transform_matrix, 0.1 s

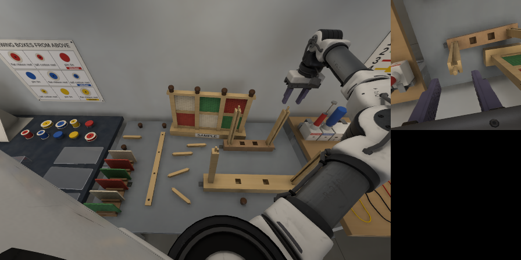R 888 -92 1050, 0 0 -100, -42 91 0, 46. Base. Head 26 48. Camera 241 35 1453, 60 29 -74, 44 -90 0
matrix: -0.909 -0.417 0.001 0.888 -0.417 0.909 0.004 -0.092 -0.003 0.003 -1.000 1.050; gripper: 0.046
base: 0.000 0.000 0.000
head: 0.453 0.837

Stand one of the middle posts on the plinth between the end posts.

matrix: -0.909 -0.417 0.002 0.887 -0.417 0.909 0.004 -0.092 -0.003 0.003 -1.000 1.042
